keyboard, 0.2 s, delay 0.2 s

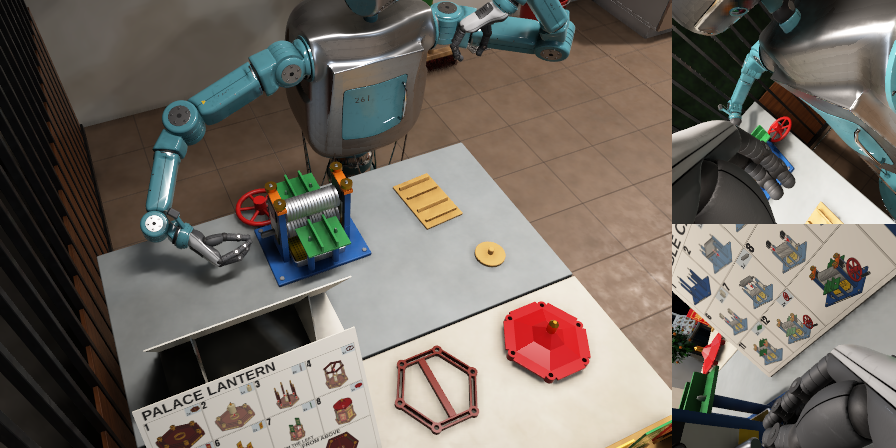R -228 1142 912, 92 -1 40, 34 52 -78, 0, tips 15 42 125, 21 53 126, 4 51 125. L 338 874 1313, 0 100 0, 97 0 24, 38, tips 15 -20 124, 21 -74 125, 4 -73 125. Base. Camera 1246, 0 76 65, 100 0 0

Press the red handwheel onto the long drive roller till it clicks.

R> d2 w1 thumb -2 -10 8 index 1 7 5 middle -1 4 3
